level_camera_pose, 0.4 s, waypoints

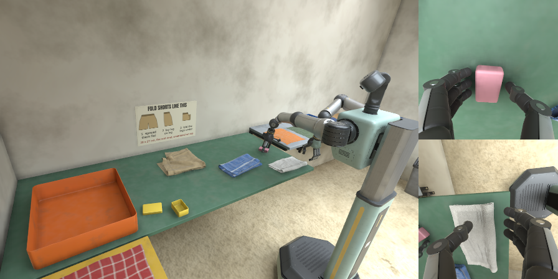R 774 738 1443, -9 98 15, 52 18 -84, 57, tips 0 -38 145, 23 37 147, 0 37 147, -23 36 147. L 510 808 1654, -14 99 6, -46 -1 -89, 61, tips 0 41 145, 23 -39 146, 0 -39 147, -23 -39 147. Base. Camera 830, 3 42 91, 100 -7 0
R693684611491598515552518416057t500500500i500500500m500500500r500500500 L627702663486599506454499411061t500500500i500500500m500500500r500500500 B500500500

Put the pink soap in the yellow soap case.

R693684611491598515552518416058m500501500 L627702664486599507454500411054t500495500i500505500m500505500r500505500
